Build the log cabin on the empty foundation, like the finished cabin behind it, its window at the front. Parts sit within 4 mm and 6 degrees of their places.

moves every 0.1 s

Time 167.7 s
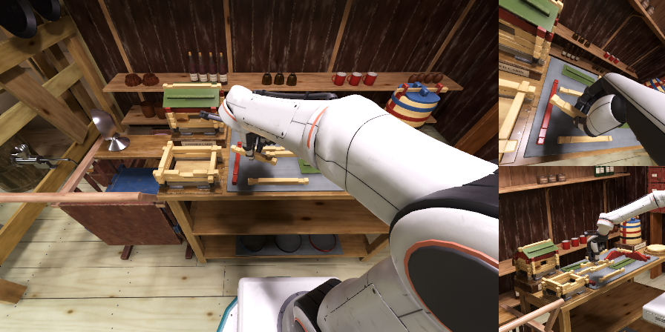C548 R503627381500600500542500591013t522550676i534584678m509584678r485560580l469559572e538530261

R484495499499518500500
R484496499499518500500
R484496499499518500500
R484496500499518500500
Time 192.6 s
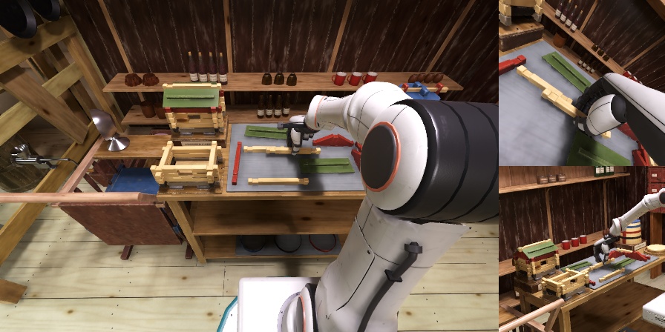C548 R546645404500600499498501600013t521550677i533584678m509583678r486560580l469559572e541533281

R491459495r499502499
R480457492
R470463489
R460472487
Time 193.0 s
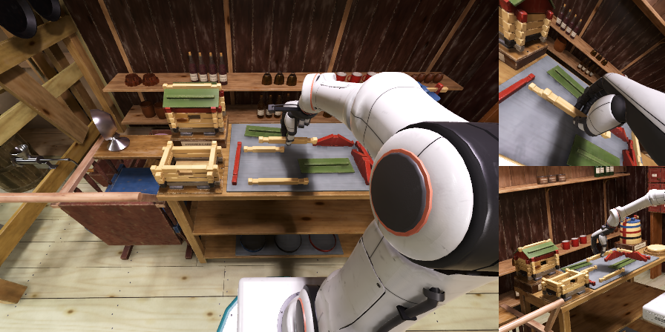C548 R536627401500600500499500600013t521550677i533584678m509583678r485561579l469560572e539531271

R454479485500499500500
R451486485
R450491486499499501500
R450496488
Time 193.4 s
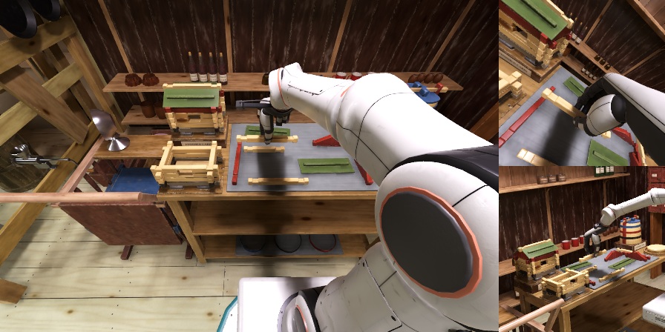C548 R514621395501600499498501600013t521550677i533584678m509583678r485561579l469560572e537530265

R449498489499499501500
R449498491
R448498493500499501500
R449498496
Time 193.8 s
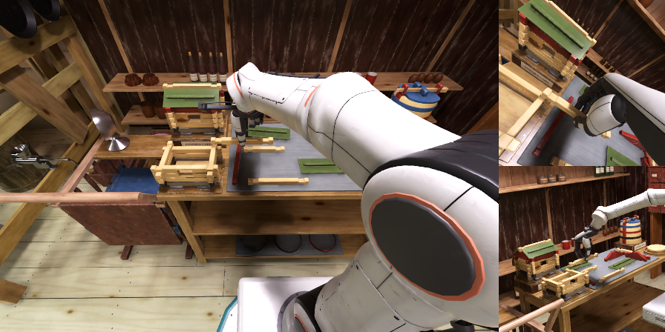C548 R491621392501600499497501600013t521550677i533584678m509583678r485561579l469560572e536530266

R449498498500499501500
R449498500
R450498501500499501500
R450498502
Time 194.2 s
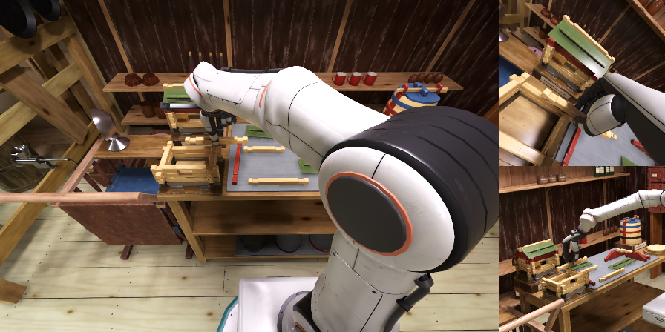C548 R469620393501600499496501600013t521550677i533584678m509583678r485561579l469560572e530532274

R451498503500499501500
R454500504
R459502505
R472505503
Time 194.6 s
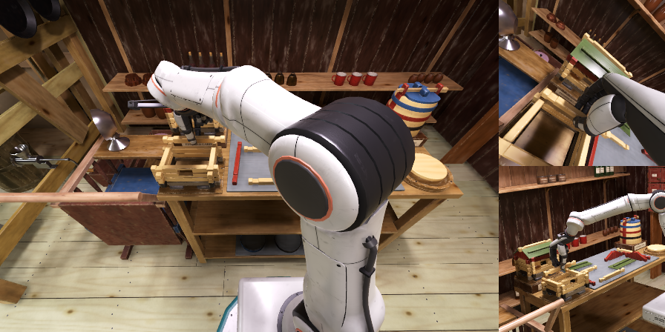C548 R449621395501600499496501600013t521550677i533584678m509583678r485561579l469560572e520535283

R485508502
R494505500
R499501499
hold
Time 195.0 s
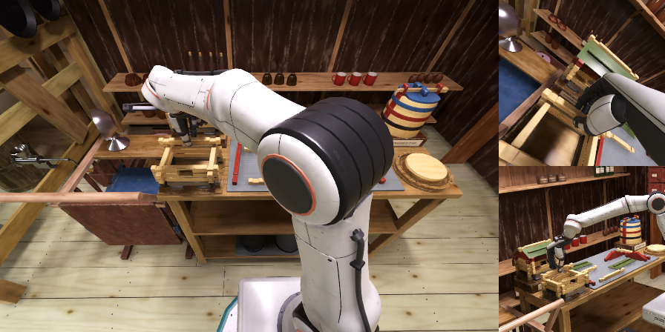C548 R446623395501600499495501600013t521550677i533584678m509583678r485561579l469560572e517536285

R502499500500500501500
hold
R501499499
hold
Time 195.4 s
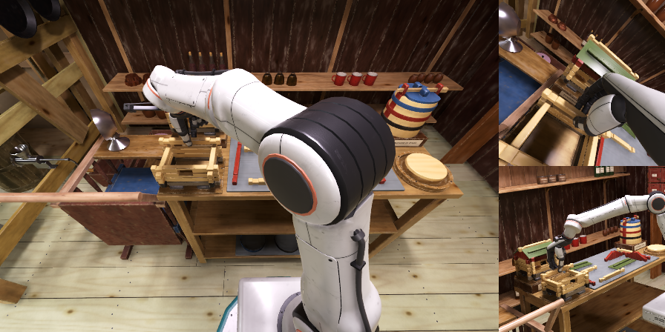C548 R446623395500600499496501600013t521550677i533584678m509583678r485561579l469560572e518536285

hold
hold
R502498499
Rt500518494
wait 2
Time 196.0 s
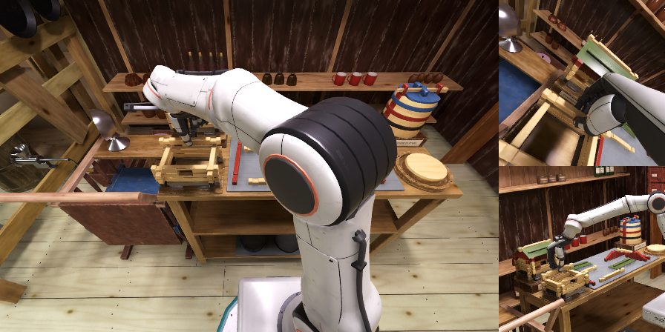C548 R447623395500600499495501600013t521550677i533584678m509583678r485561579l469560572e518536285

R501502500
R500506500500501499500
R500508500
R500508499
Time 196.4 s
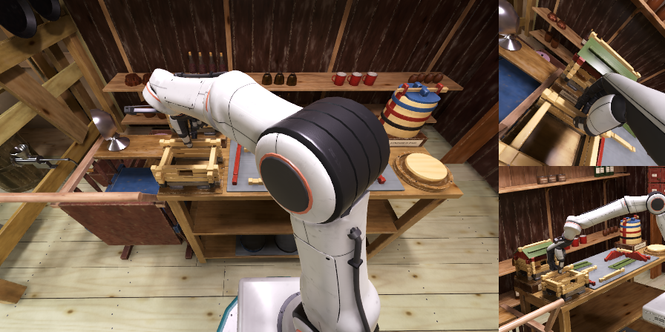C548 R446625395501600499496501600013t521550677i533584678m509583678r485561579l469560572e517537286

R502507499
R502506499
hold
hold
